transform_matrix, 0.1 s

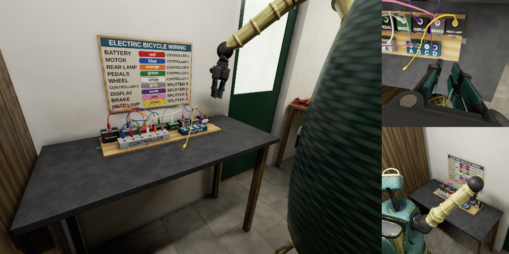R 645 -489 226, 7 10 -99, -55 -83 -12, 22. Base. Camera 194 378 408, 54 -75 -37, -80 -59 3
matrix: 0.831 -0.552 0.067 0.645 -0.556 -0.825 0.099 -0.489 0.000 -0.120 -0.993 0.226; gripper: 0.022
base: 0.000 0.000 0.000

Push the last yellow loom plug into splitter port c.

matrix: 0.786 -0.617 -0.042 0.609 -0.596 -0.774 0.212 -0.459 -0.164 -0.141 -0.976 0.223; gripper: 0.030
